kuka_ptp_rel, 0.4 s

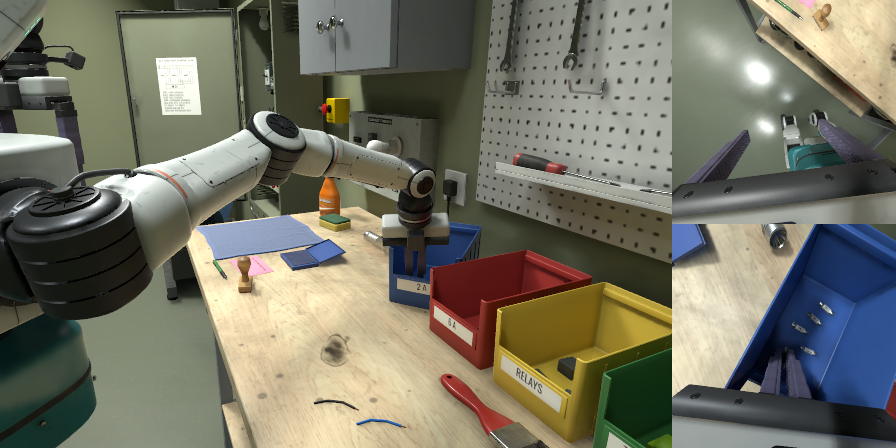R joints 101 -2 127 47 70 59 123, 683 -403 36, 32 2 -95, 24 -97 6, 9. L joints 126 41 -81 115 -50 106 -98, 301 150 294, 0 0 -100, 0 -100 0, 128. Torso joints 385. Camera -202 -572 442, 89 35 -29, 37 -93 -1

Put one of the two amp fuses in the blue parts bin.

R: PTP_REL {A1 -2.51, A2 -0.09, A3 -2.44, A4 -1.24, A5 3.76, A6 0.35, A7 -0.38}
R: GRIP(24.0)
L: PTP_REL {A1 -0.07, A2 0.04, A3 -0.03, A4 0.07, A5 -0.07, A6 -0.06, A7 -0.01}
